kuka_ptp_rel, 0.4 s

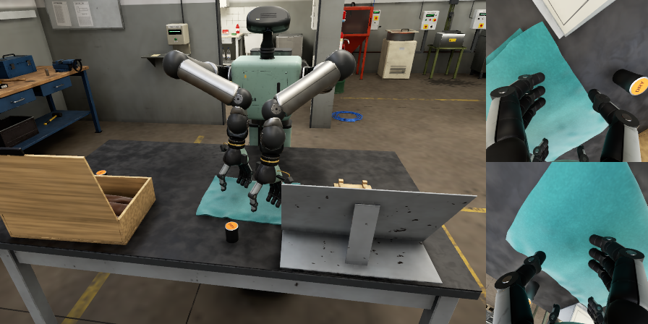R joints 113 13 -115 100 -71 10 34, 538 -63 66, 13 -8 -99, -76 63 -16, 69, tips 0 -44 145, 23 43 147, 0 43 146, -23 43 146. L joints 114 11 -128 81 -53 23 -57, 639 65 64, 12 -9 -99, 76 -63 16, 69, tips 0 44 145, 23 -43 147, 0 -43 147, -23 -43 147. Torso joints 692. Base. Camera 1486 173 666, -87 -18 -46, -19 98 -3

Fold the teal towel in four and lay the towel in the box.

R: PTP_REL {A1 1.06, A2 -0.84, A3 0.72, A4 3.31, A5 1.00, A6 3.58, A7 18.90}
R: GRIP(69.6)
L: PTP_REL {A1 -0.52, A2 -5.21, A3 -1.30, A4 -6.37, A5 -1.57, A6 7.38, A7 -15.51}
L: GRIP(69.5)
SET_torso({t1 -1.8})
